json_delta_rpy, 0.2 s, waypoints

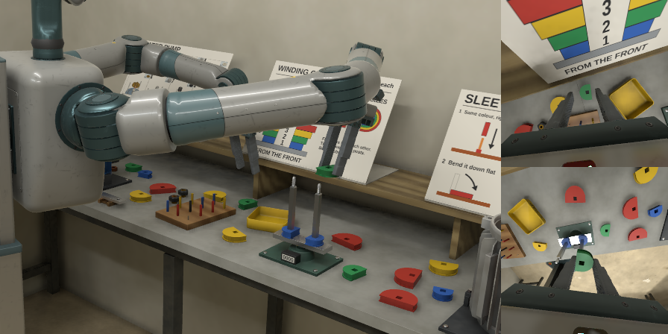R 615 -287 243, -29 2 -96, -8 -100 0, 40. L 687 128 123, 28 3 -96, 10 -100 0, 54. Base. Camera -483 -1405 707, 58 76 -29, 80 -60 5

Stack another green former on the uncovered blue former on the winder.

{"right": {"position": {"x": -14.9, "y": 6.5, "z": -6.6}, "rotation": {"roll": 0.1, "pitch": 0.3, "yaw": 15.9}, "grip": 0.01}, "left": {"position": {"x": 0.3, "y": 2.8, "z": -50.9}, "rotation": {"roll": -0.1, "pitch": -0.3, "yaw": -2.3}}, "base": {"forward": 0.4, "left": 0.7, "turn_left": 0.0}}
